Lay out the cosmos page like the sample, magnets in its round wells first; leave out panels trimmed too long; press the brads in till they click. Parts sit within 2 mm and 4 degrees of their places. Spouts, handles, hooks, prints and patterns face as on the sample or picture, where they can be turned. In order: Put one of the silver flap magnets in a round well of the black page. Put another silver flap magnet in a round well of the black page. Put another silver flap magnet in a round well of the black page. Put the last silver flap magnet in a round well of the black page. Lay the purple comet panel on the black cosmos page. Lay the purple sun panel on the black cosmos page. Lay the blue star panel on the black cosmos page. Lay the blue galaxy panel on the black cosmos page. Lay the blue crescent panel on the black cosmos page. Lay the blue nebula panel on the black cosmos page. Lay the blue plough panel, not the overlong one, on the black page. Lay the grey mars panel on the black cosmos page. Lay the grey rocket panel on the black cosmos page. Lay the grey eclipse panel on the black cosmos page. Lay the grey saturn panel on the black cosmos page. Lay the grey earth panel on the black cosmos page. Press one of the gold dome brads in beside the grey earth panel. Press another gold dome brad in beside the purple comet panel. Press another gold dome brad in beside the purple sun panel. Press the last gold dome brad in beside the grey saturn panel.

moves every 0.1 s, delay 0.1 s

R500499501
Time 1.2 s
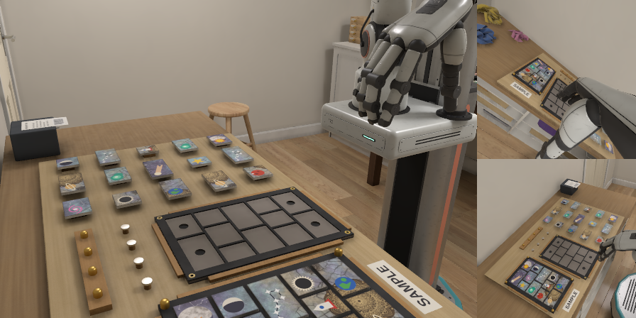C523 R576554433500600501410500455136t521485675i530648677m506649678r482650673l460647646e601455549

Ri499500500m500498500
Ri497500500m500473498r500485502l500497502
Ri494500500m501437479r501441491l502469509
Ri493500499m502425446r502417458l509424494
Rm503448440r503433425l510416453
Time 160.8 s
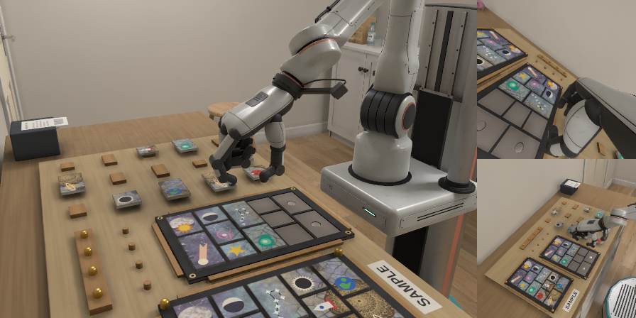C523 R505596449493600496409492459030t523531656i523602658m509562605r486557594l469555584e604495535

R509500549502500497500
R508500544503500497500
R506500537503500497500
R505501529502500497500
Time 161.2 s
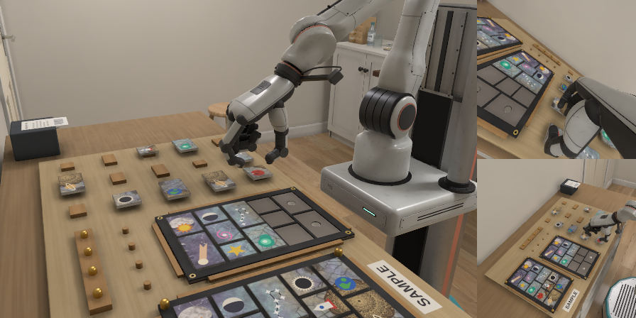C523 R509596469497600498409496459030t523531656i523602658m509562605r486557594l469555584e618498543

R503503521502500498500
R502505513502500498500
R501504507
R500503503
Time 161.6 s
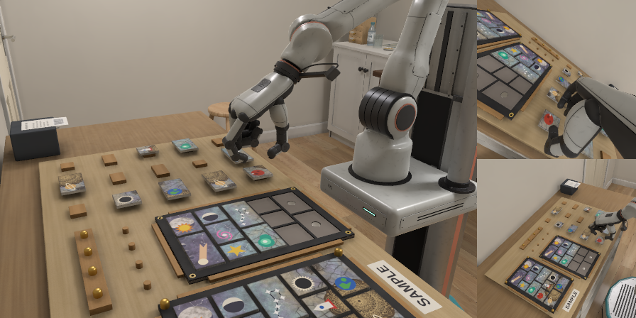C523 R511597477500600500409500459030t523531656i523602658m509562605r486557594l469555584e624500543

hold
hold
hold
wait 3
R500509500
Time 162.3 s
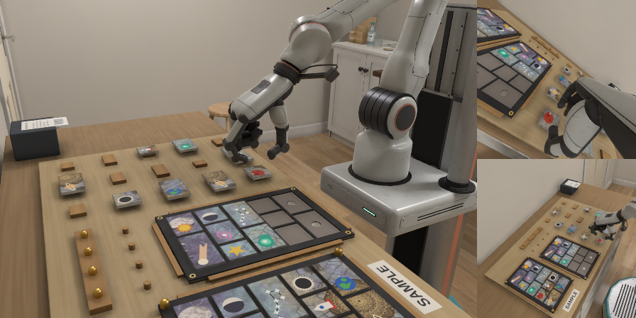C523 R511598477500600500409500459030t523531656i523602658m509562605r486557594l469555584e624500543

R501518499
R501517499
R500511500
R500505501
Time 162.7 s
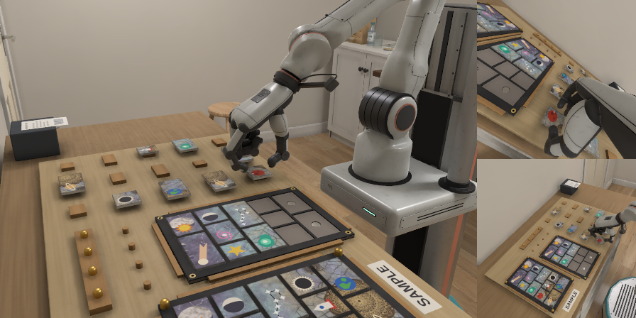C523 R511603477500600500409501459030t523531656i523602658m509562605r486557594l469555584e621499542

R500503501
hold
hold
Rt501503498i501497499
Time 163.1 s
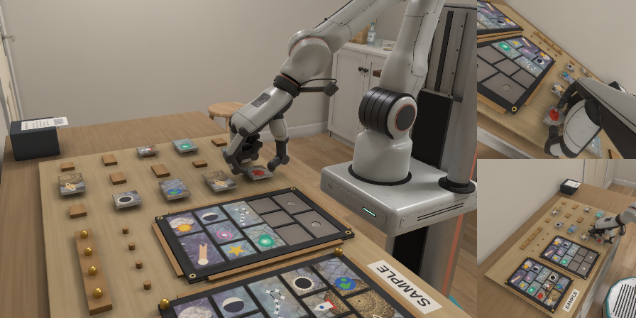C523 R511605477500600500409500459030t523531656i523602658m509562605r486557594l469555584e621499541

Rt501505498i501495499
hold
Rt500504500i500495500
Rt500502499i500498499
Rt500504499i500496498m500500497r500501497l501501497
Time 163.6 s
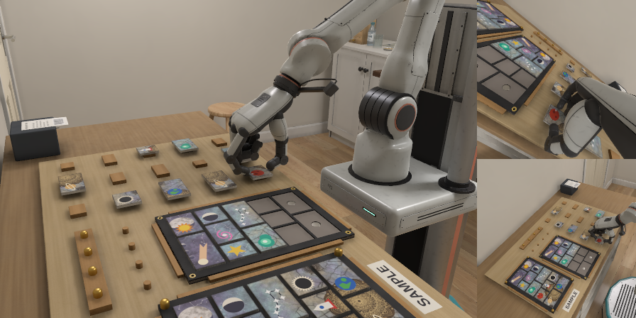C523 R511605477500600500409500459024t524534655i524598657m509562605r486557594l469555584e621499542

Rm500499495r500500496l501501496
Rt501505499r500500496
Ri501496499m500500495r500500496l501501496
hold
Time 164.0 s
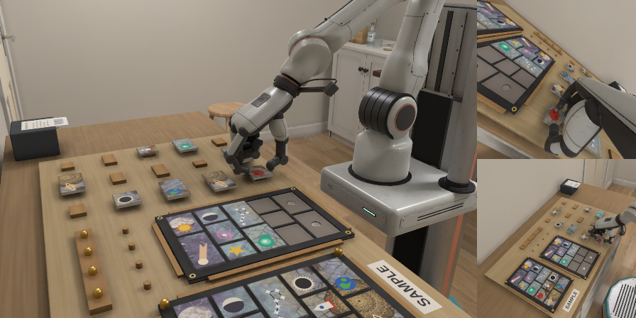C523 R511605477500600500409500459024t524534655i524598657m509561601r486557590l470556581e621499542

Rt500505499m500500496r500501496l500501497
Rm500500496r500501496l500501497
hold
R500500500m500501497r499501498
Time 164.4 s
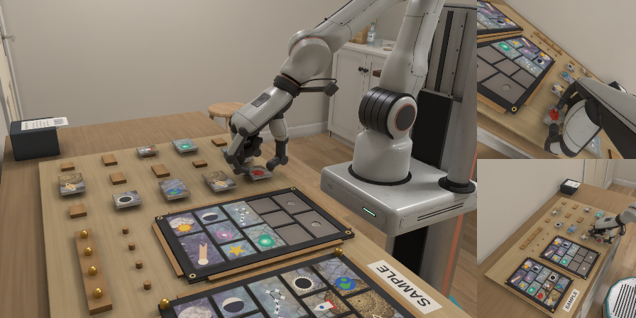C523 R511605477500600500409500459024t524535655i524598657m509562595r486558585l470558576e621499542

R500501500
hold
hold
R500496500
R500490499
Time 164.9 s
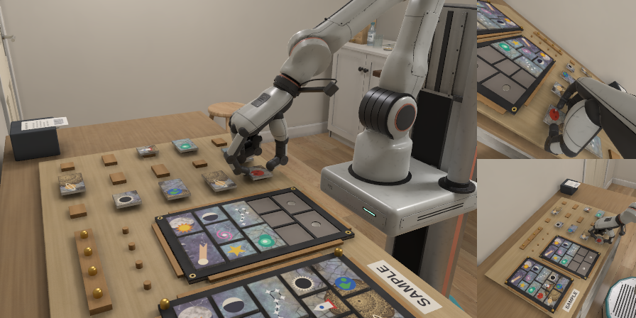C523 R511605477500600500409500459025t524535655i524598657m509563593r486559583l469558575e621499542

R502482492
R504478482
R507482468501500501500
R509489457
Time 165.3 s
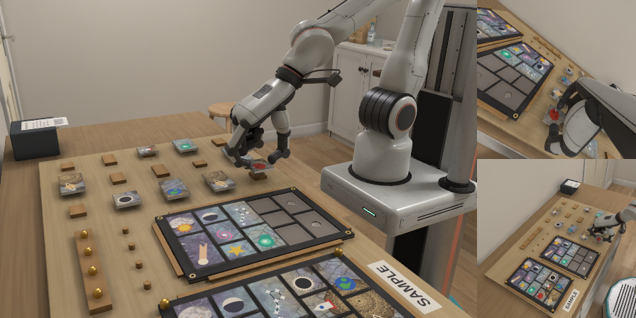C523 R512598473500600500409500459025t524535655i524598657m509563593r486559583l469558575e621499544

R510495451500499501500
R510498449499499502500
R511500451499500502500
R511501451
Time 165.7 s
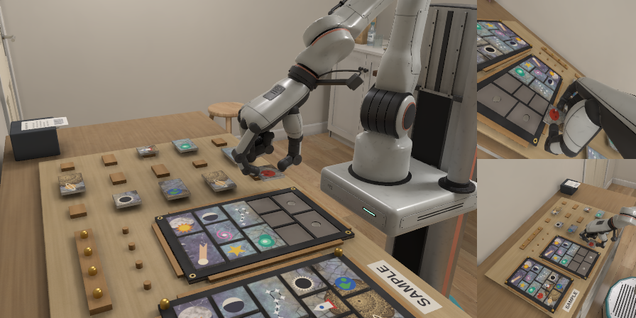C523 R515595453497600502409498458025t524535655i524598657m509563593r486559583l469558575e611497542

R511501450499500501500
R510502452499500502500
R510504456
R509506462498499502500
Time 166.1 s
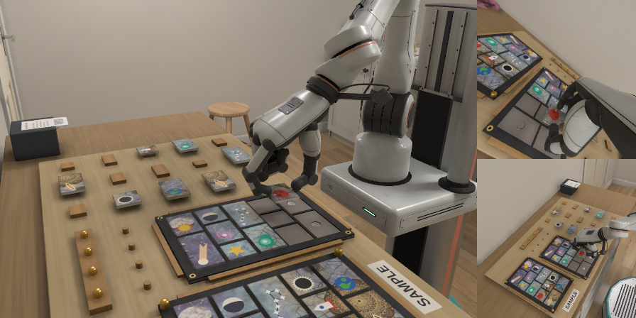C523 R520595431494600502409496459025t524535655i524598657m509563593r486559583l469558575e600495531

R506509470
R505511479499500501500
R503511488
R501510494499500501500
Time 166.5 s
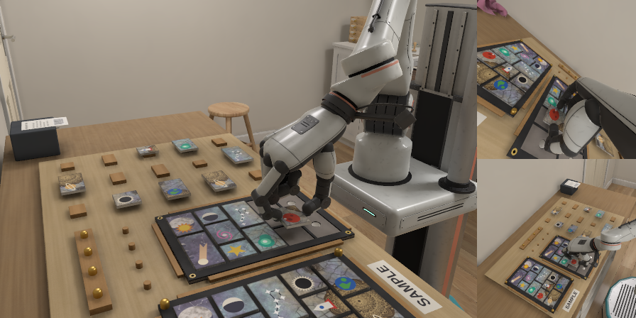C523 R523599417492600502409493459025t524535655i524598657m509563593r486559583l469558575e594495521

R500506499
R500503501
R500500502
hold
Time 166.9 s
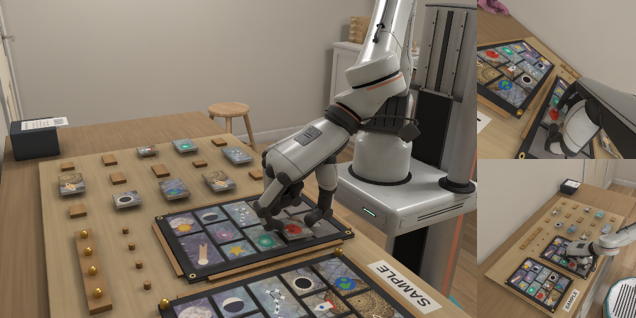C523 R523603415491600501409492459025t524535655i524598657m509563593r486559583l469558575e594496518

hold
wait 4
R500498501
hold
hold
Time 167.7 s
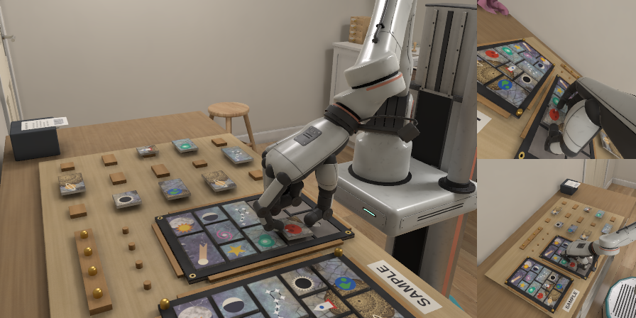C523 R523603415491600501409492459025t524535655i524598657m509563593r486559583l469558575e594496518

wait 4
R501503502499499499500
R502506502498499499500
R501505502
R501503501
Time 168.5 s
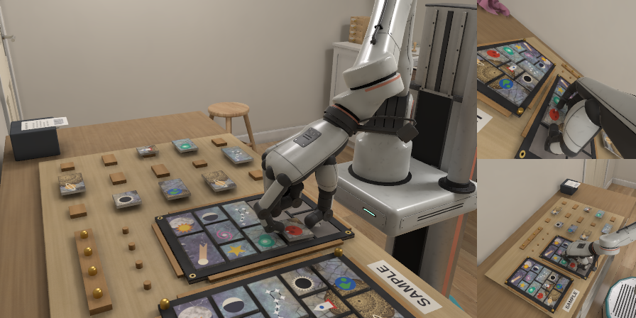C523 R523604416492600500409493458025t524535655i524598657m509563593r486559583l469558575e594496518

R501501500
R502500500t500503499i500497499r500501499
R502500501t500501500i500499500
Rt500499500i500501500r500499500l500500501
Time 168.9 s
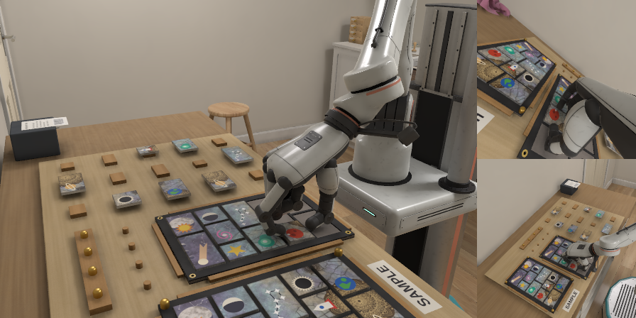C523 R524605415492600499409492458025t524535655i524598657m509563593r486559583l469558575e594496518

Rt500498500i500501500r500499500l500500501
Rt500497500i500502500l501500500
Rl501500500
Rm500499504r500499503l500499502
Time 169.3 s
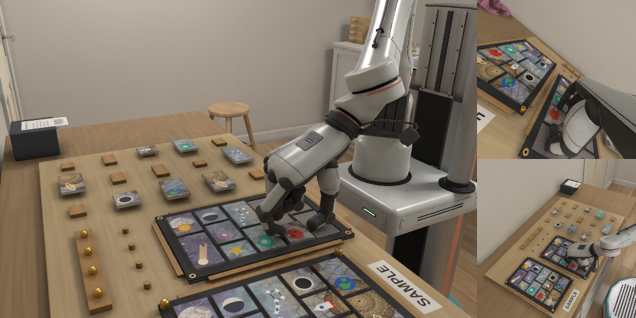C523 R524605415492600499409492458027t524533655i524600657m509563593r486558583l469558576e594496518

Ri500500499m500499508r500499506l500500504
Rm500500509r500499506l500500504
Rm500500507r500500506l500500504
Rm500500504r500500503
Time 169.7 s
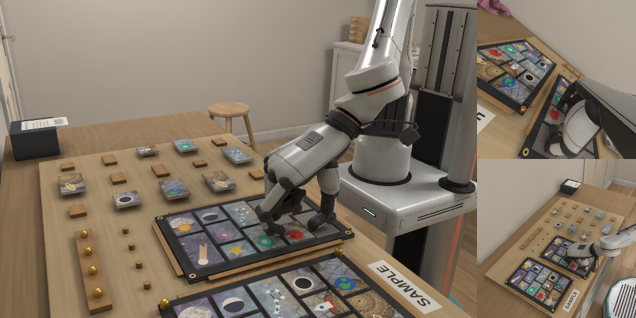C523 R524605415492600499409492458028t524532655i524601656m509562600r486557589l469558579e594496518

Rm500500503r500500503l501500502
Rl501499502
R500498501
R500494501
R499488502t499499501i499501501l501499501
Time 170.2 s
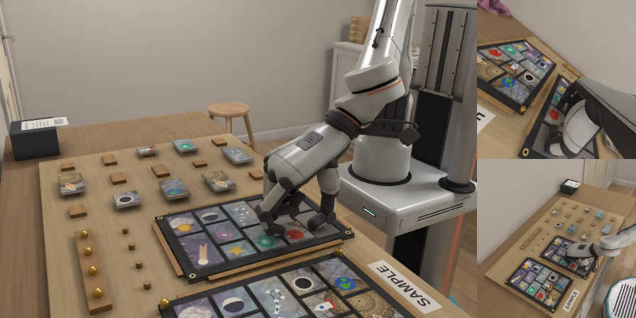C523 R524605415492600499409492458028t524532655i524601656m509562605r486557593l469556583e594496518

R494480508
R488475516500500499500
R478478527
R469486536
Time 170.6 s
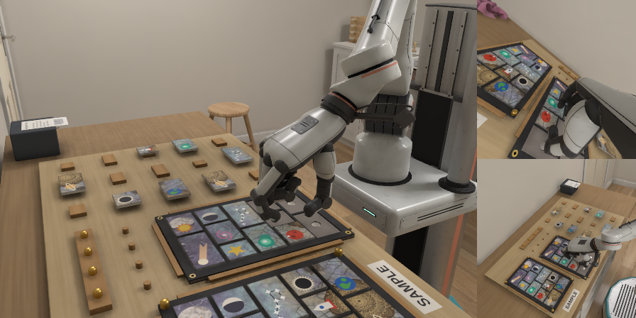C523 R521597418492600499409493458029t523531656i523601657m509562605r486557594l470555584e596495523

R465493541500501499500
R465497542
R464499542
R464499542501500500500
